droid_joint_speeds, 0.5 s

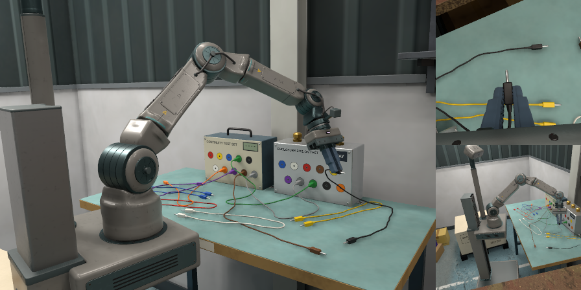R joints -14 45 -37 81 -6 57 88, 628 -202 169, -8 -50 -86, -99 15 0, 11. Torso joints 573. Base. Camera -335 -818 450, 63 76 -18, 77 -64 -4

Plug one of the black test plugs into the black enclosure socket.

[0.05, -0.27, 0.26, 0.36, -0.22, -0.67, -0.78, 1.00, 0.000, 0.000, 0.000, 0.000]
